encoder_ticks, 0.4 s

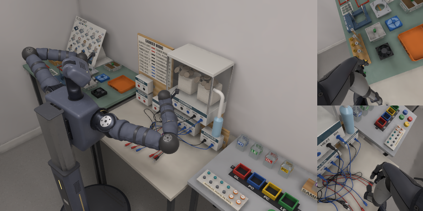R joints 119 81 -106 127 -90 97 -40, 411 -340 1059, 17 49 -85, 0 -87 -50, 9, tips 18 30 106, 18 64 108, 7 43 74, -10 40 66, -22 39 60. L joints -12 115 14 126 -81 75 -42, 415 340 1057, 17 -49 -85, 0 -87 50, 72, tips 15 12 123, 16 -106 124, 6 -44 74, -10 -40 66, -21 -39 60. Torso joints 702. Base. Camera -598 -1060 2133, 62 49 -61, 62 -78 1
3400,2974,844,3490,1023,3154,1587,9,18,30,106,18,64,108,7,43,74,-10,40,66,-22,39,60,1910,3357,2208,3483,1131,2902,1566,72,15,12,123,16,-106,124,6,-44,74,-10,-40,66,-21,-39,60,702,0,0,2048

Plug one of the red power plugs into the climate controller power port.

3401,2976,846,3492,1023,3155,1587,9,17,30,106,17,64,108,7,43,74,-10,40,66,-21,39,59,1906,3360,2211,3482,1132,2899,1567,72,15,12,123,16,-106,124,6,-44,74,-10,-40,66,-22,-39,60,702,0,0,1905
